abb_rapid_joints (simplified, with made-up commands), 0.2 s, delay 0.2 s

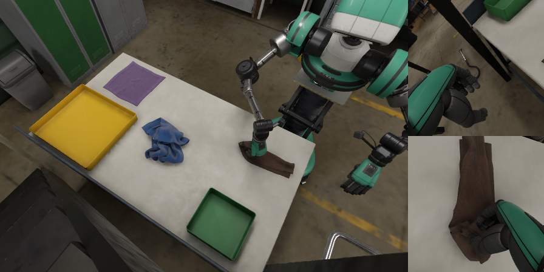R joints 71 24 -64 79 64 -95 -17, 520 -101 42, -24 -49 -84, 35 76 -55, 5, tips 17 40 123, 21 59 125, 4 60 125, -13 56 122, -28 58 110. L joints 25 54 -4 125 48 -90 30, 480 296 150, -2 -1 -100, -100 0 2, 41, tips 15 -19 124, 21 -75 125, 4 -74 125, -13 -75 122, -28 -77 109. Torso joints 230. Base. Camera 1090 26 1044, -40 -30 -86, -62 79 1
T_ROB_R: MoveAbsJ [70.7,23.6,-63.9,78.7,64.1,-94.5,-17.0], v10, fine, tool0;
T_ROB_R: g_MoveTo 4.7;
T_ROB_R: Set_thumb [16.6,39.7,122.7];
T_ROB_R: Set_index [20.9,59.2,125.1];
T_ROB_R: Set_middle [4.1,59.5,124.8];
T_ROB_R: Set_ring [-12.5,56.1,121.8];
T_ROB_R: Set_little [-28.0,58.2,109.7];
T_ROB_L: MoveAbsJ [24.6,53.5,-3.9,124.8,47.6,-90.0,29.6], v10, fine, tool0;
T_ROB_L: g_MoveTo 40.6;
T_ROB_L: Set_thumb [14.6,-19.0,124.1];
T_ROB_L: Set_index [21.2,-74.5,125.1];
T_ROB_L: Set_middle [4.1,-74.5,125.2];
T_ROB_L: Set_ring [-12.5,-74.8,121.8];
T_ROB_L: Set_little [-27.7,-76.8,109.0];
Set_torso [230.2];
Set_base [0.0,0.0,0.0];

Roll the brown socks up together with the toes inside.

T_ROB_R: MoveAbsJ [69.7,25.6,-62.6,81.2,65.5,-92.9,-20.6], v50, fine, tool0;
T_ROB_R: g_MoveTo 39.8;
T_ROB_R: Set_thumb [14.5,19.3,124.3];
T_ROB_R: Set_index [20.9,74.0,125.5];
T_ROB_R: Set_middle [4.1,73.8,125.3];
T_ROB_R: Set_ring [-12.5,73.9,121.8];
T_ROB_R: Set_little [-27.0,75.5,109.0];
T_ROB_L: g_MoveTo 40.2;
T_ROB_L: Set_thumb [14.8,-19.2,124.2];
T_ROB_L: Set_index [21.2,-74.3,125.1];
T_ROB_L: Set_middle [4.1,-74.7,125.2];
T_ROB_L: Set_ring [-12.5,-75.1,121.8];
T_ROB_L: Set_little [-27.6,-76.9,108.9];
Set_base [0.0,-0.2,0.0];
